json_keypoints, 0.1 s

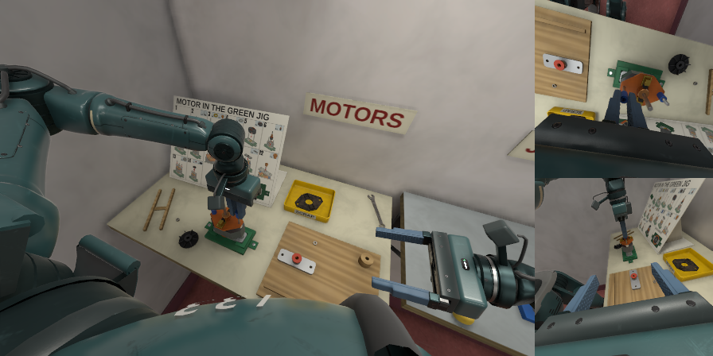R 340 -85 199, 1 95 -31, 100 -1 0, 92. L 356 227 140, -1 0 -100, 2 100 0, 13. Base. Head 24 44. Camera 104 33 554, 66 29 -69, 41 -91 0
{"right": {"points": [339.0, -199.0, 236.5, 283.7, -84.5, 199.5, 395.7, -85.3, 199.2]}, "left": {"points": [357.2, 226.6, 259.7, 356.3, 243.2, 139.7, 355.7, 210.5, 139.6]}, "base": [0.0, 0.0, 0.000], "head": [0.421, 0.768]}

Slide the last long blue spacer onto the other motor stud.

{"right": {"points": [339.0, -198.9, 236.5, 283.7, -84.4, 199.5, 395.7, -85.3, 199.1]}, "left": {"points": [357.0, 226.6, 241.5, 356.0, 236.8, 121.5, 355.7, 216.8, 121.5]}, "base": [0.1, 0.0, 0.000], "head": [0.420, 0.766]}
